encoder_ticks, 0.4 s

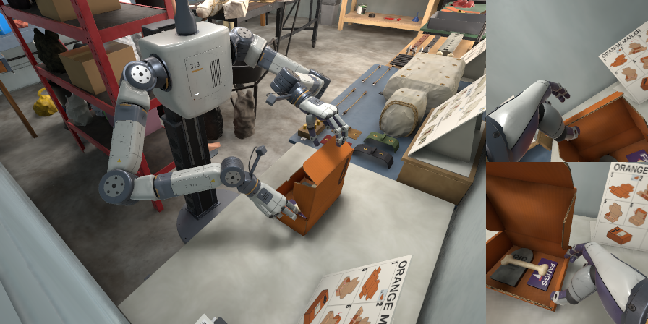R joints 39 41 -55 107 39 -54 68, 552 -78 871, -3 51 -86, 100 0 -3, 76, tips 20 1 124, 25 92 125, 6 92 125, -10 41 65, -21 39 58. L joints 60 28 -60 119 11 -91 68, 594 65 1070, 46 -5 -89, -89 -5 -46, 63, tips 15 -8 124, 24 -86 125, 6 -86 125, -10 -40 66, -21 -39 59. Torso joints 707. Base. Camera 901 -546 1555, -57 51 -65, 70 72 -5
2494,2510,1418,3269,2494,1428,2816,76,20,1,124,25,92,125,6,92,125,-10,41,65,-21,39,58,2735,2368,1368,3398,2168,1009,2816,63,15,-8,124,24,-86,125,6,-86,125,-10,-40,66,-21,-39,59,707,0,0,2048

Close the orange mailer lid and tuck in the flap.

2487,2504,1412,3258,2481,1431,2818,74,16,3,124,23,92,125,6,91,125,-10,41,65,-21,39,58,2810,2299,1438,3178,2406,1007,2719,63,15,-8,124,24,-86,125,6,-86,125,-10,-40,66,-21,-39,59,707,0,0,2048
